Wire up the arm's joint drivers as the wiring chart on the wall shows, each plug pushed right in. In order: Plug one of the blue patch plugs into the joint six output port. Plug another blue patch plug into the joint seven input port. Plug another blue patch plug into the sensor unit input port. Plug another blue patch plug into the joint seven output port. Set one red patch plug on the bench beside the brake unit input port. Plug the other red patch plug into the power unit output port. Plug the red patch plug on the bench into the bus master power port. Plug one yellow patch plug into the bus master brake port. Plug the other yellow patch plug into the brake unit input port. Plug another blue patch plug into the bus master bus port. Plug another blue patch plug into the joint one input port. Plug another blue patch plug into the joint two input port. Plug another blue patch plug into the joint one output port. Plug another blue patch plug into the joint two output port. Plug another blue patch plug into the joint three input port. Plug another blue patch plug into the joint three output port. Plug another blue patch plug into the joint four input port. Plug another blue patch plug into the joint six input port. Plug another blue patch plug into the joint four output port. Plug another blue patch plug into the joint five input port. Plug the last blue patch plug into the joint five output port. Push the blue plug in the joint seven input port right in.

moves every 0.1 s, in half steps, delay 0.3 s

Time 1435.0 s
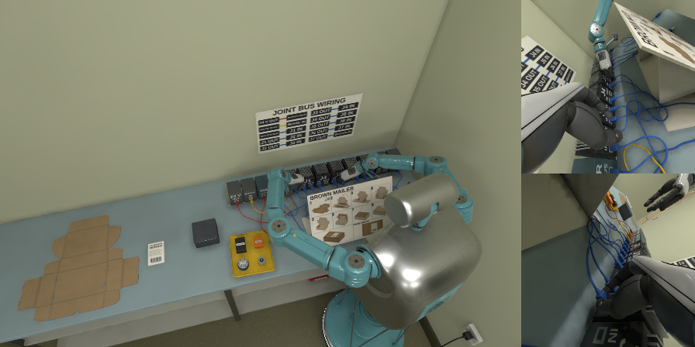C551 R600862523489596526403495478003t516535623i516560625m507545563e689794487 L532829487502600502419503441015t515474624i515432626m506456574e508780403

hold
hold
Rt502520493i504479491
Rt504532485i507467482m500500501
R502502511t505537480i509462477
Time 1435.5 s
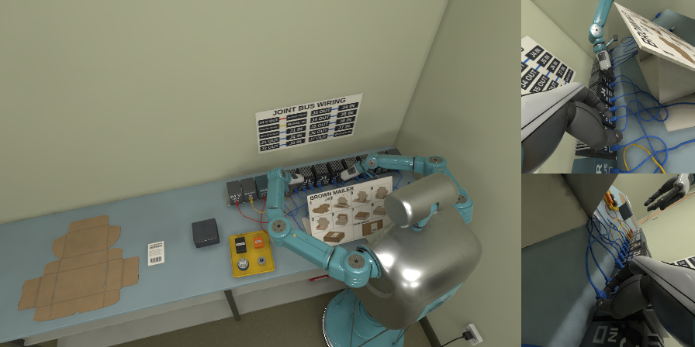C551 R600862523489596526403495478003t516535624i516560625m507545563e688795487 L532829487502600502419503441015t515474624i515432626m506456574e508780403

R501502513t505538480m500499500
R503500517i508462477m500500499
R503500520503502500500t504537480
R505502523
R506500526
R505500528
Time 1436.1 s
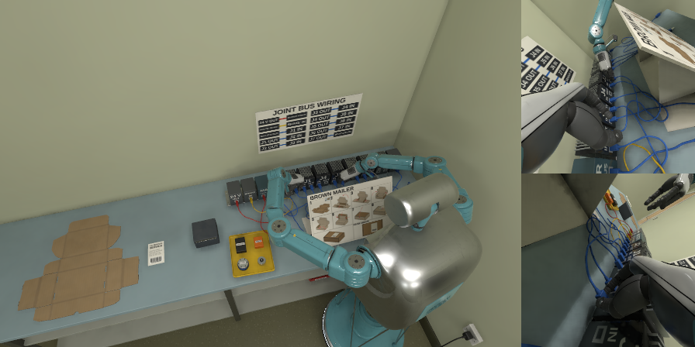C551 R600862523489596525403495478001t517536624i516559625m507545563e688795487 L532829486502600502419503441015t515474624i515432626m506456574e508780403

R505502528
Rt502537479
R506502519
R503502510
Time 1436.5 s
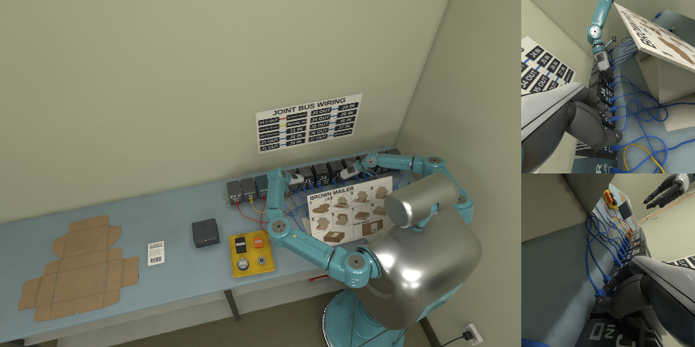C551 R600862525489596526403495477001t519536623i516560625m507545563e686795487 L532829486502600502419503441015t515474624i515432626m506456574e508780403

R500504500502502501500
R500504500
hold
hold
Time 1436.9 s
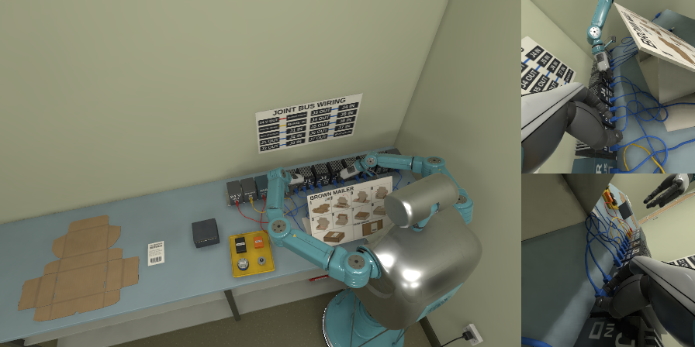C551 R600862525489596526403495477001t519536623i516560625m507545563e687795487 L532829486502600502419503441015t515474624i515432626m506456574e508780403

Rt502529486i506470485
Rt501511496i502489496
Rt500499500i500501500
Rt500499500i500501500
Rt500499500i500502500
R499502502498500499500t500498500i500502500
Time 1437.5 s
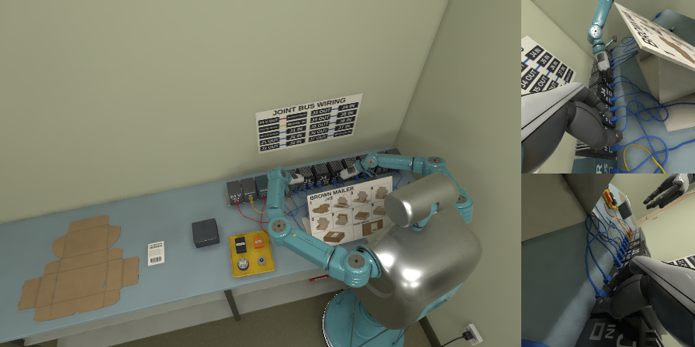C551 R600862525489596526403494478003t518535623i516560625m507545563e687795487 L532829487502600502419503441015t515474624i515432626m506456574e508780403

Rt500493500i500505500m500500502
Rt498492500i499506500
Ri500503500m500499507
Rt498498501i500501500m500500506
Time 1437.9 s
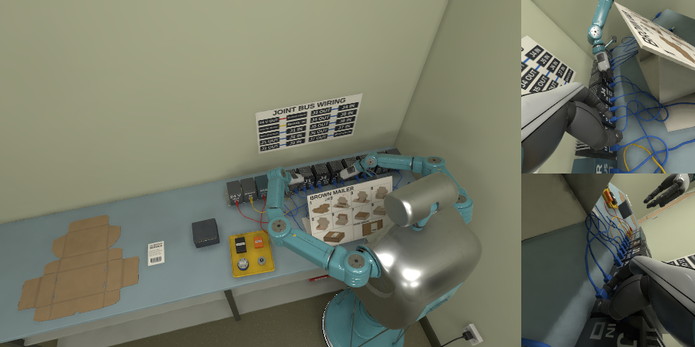C551 R600862525489596526403495478007t518533624i516563625m507545563e687796487 L532829487502600502419503441015t515474624i515432626m506456574e508780403

hold
R501494498m500499505
R501488496
R502480494m500499504
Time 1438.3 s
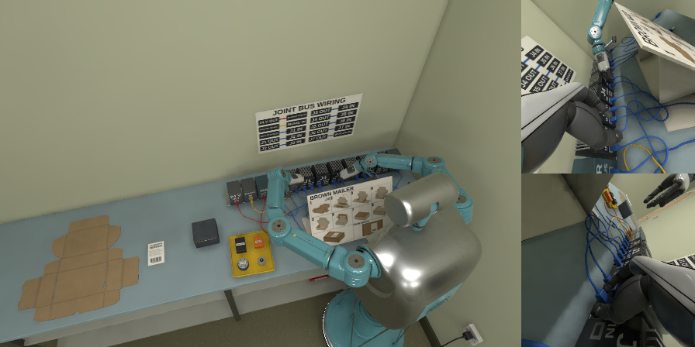C551 R600862525489596526403495478015t516526624i516568625m507545569e687795487 L532829487502600502419503441015t515474624i515432626m506456574e508780403

R499470494500502500500
R494454498496510499500e506468509
R488440504491518499500e498458513
R478426514487528498500
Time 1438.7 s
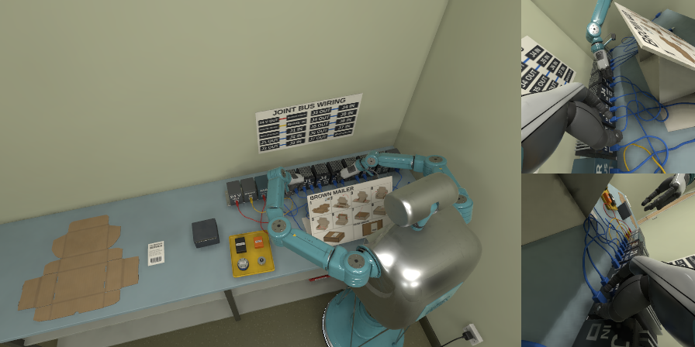C551 R600859524489596526403495478014t516526625i516568625m507543574e688794487 L532829487502600502419503441015t515474624i515432626m506456574e508780403

R471416521483536500500
R466410527480544501500
R465408532479548502500
R466416530480544503500
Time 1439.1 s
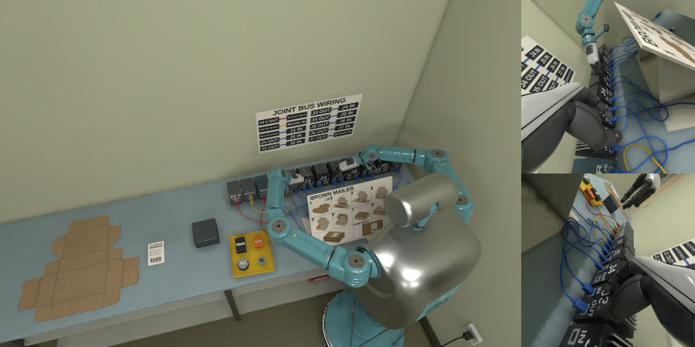C551 R596845526494598520400495495014t516526625i516567625m507543574e687786489 L532829487502600502419503441015t515474624i515432626m506456574e508780403

R473430525483536503500e465460505
R480450518488526504500e473468503
R487468511493518503500
R494486505
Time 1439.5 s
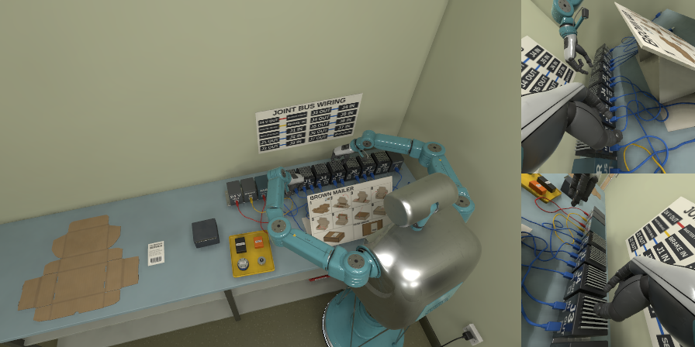C551 R590827531497600507404495528014t516526625i516567625m507543574e680777491 L532829487502600502419503441015t515474624i515432626m506456574e508780403

hold
R500500500
hold
B500501499
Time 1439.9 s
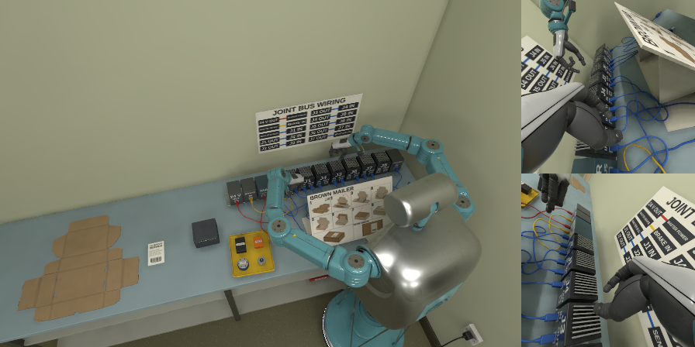C551 R587821533496600502408495538014t516526625i516567625m507543574e676772492 L532829487502600502419503441015t515474624i515432626m506456574e508780403

B497507490
B493517474
B489528457
B487536445
B486541439
B485540439
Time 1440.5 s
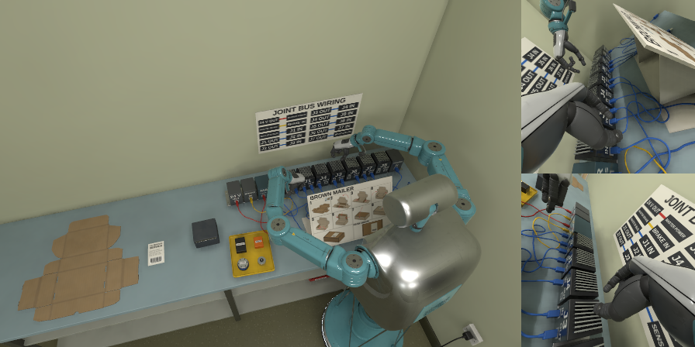C551 R591821532496600503409495541014t516526625i516567625m507543574e678772487 L534829488502600502417502444015t515474624i515432626m506456574e507780405

B487536446
B490528458
B494517474
hold
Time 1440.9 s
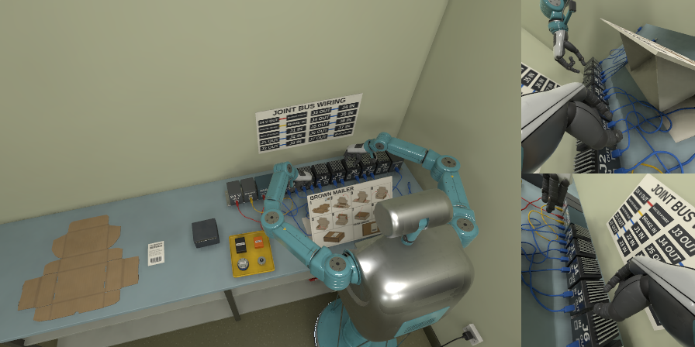C551 R606821523496600503418495557014t516526625i516567625m507543574e684772464 L542829490502600502408503460015t515474624i515432626m506456574e502780414

hold
hold
hold
hold
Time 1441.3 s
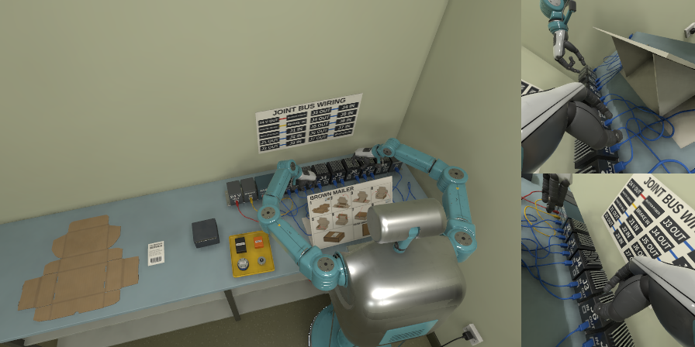C551 R613821518497600504423495564014t516526625i516567625m507543574e686772452 L546829490502600502405503468015t515474624i515432626m506456574e499780418

hold
hold
R506492495497506498500
R513482485495512494500
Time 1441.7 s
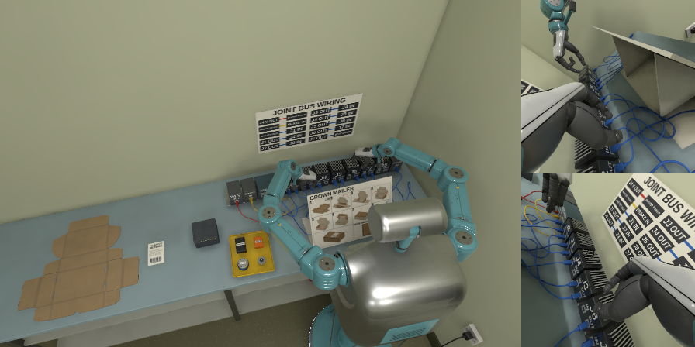C551 R613821518497600504423495564014t516526625i516567625m507543574e686772452 L546829491502600502405503468015t515474624i515432626m506456574e499780418

R524468473489520487500
R534456463483528486500
R542442451477536484500
R551436445474542482500
